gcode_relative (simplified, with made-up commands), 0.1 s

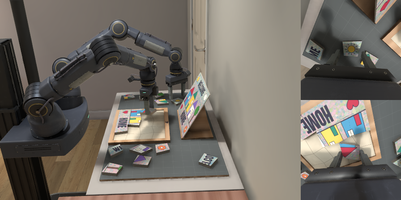R 484 32 67, 0 0 -100, 31 95 0, 54. L 628 226 49, 0 1 -100, -85 -52 0, 68. Base. Camera 535 -1330 697, -3 92 -39, 100 1 -6

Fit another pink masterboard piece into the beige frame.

T1 G91 G1 X-2.3 Y15.2 Z-3.0 A-0.1 B0.1 C6.4 S52.0
T2 G91 G1 X0.0 Y0.3 Z-0.1
